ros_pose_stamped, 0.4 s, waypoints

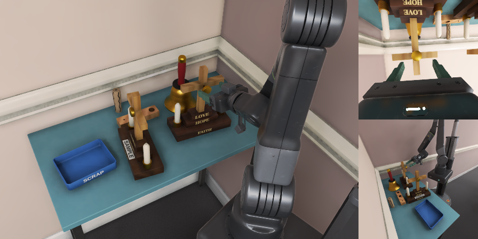R 414 -208 227, 92 -23 -32, 24 97 -2, 75. Camera -128 536 971, 49 -53 -70, -72 -70 3
pose: {position: {x: 0.4138, y: -0.2081, z: 0.2267}, orientation: {x: 0.093, y: 0.807, z: -0.078, w: 0.578}}
gripper: {position: 0.0753}

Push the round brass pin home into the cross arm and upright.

pose: {position: {x: 0.4172, y: -0.2258, z: 0.2576}, orientation: {x: -0.110, y: 0.843, z: -0.145, w: 0.507}}
